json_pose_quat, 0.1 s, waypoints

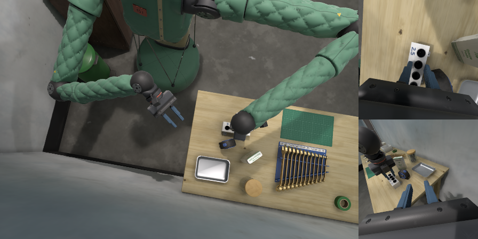R 590 239 166, 48 78 -40, 86 -52 2, 31. L 544 522 48, -2 21 -98, 100 7 -1, 31. Camera 693 274 1002, -13 -4 -99, -24 97 0
{"right": {"position": [0.590, 0.239, 0.166], "rotation": [0.261, -0.727, -0.416, -0.480], "gripper": 0.031}, "left": {"position": [0.544, 0.522, 0.048], "rotation": [0.080, -0.678, -0.727, -0.070], "gripper": 0.031}}

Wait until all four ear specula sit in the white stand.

{"right": {"rotation": [0.262, -0.726, -0.417, -0.480]}, "left": {"position": [0.544, 0.523, 0.058], "rotation": [0.075, -0.678, -0.727, -0.073]}}
